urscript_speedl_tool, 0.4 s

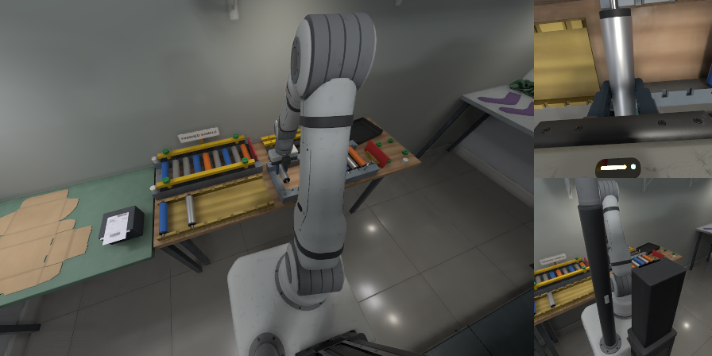R 64 618 520, 0 100 0, 94 0 33, 31. Base. Camera 740, 0 79 61, 100 0 0

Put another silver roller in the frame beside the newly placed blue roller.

speedl(in_tool([0.012, 0.227, 0.009, 0.00, 0.00, 0.00]), a=5)
rq_move(206)
set_base([0.000, 0.000, 0.000])
